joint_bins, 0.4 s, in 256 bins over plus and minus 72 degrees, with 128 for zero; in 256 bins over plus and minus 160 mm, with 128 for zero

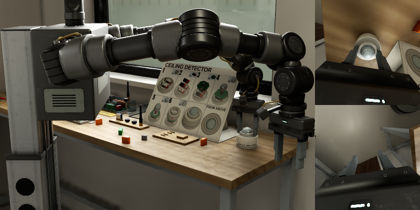R joints 106 22 -126 56 -72 29 91, 660 -340 127, 0 0 -100, -54 84 0, 60. L joints 103 5 -132 65 -57 28 -154, 641 155 59, 0 0 -100, -80 60 0, 53. Torso joints 735. Base. Camera 352 -1421 526, -3 97 -23, 100 3 -1

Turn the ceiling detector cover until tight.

128 128 128 129 128 128 128 140 129 128 127 128 129 129 124 148 128 128 128 128
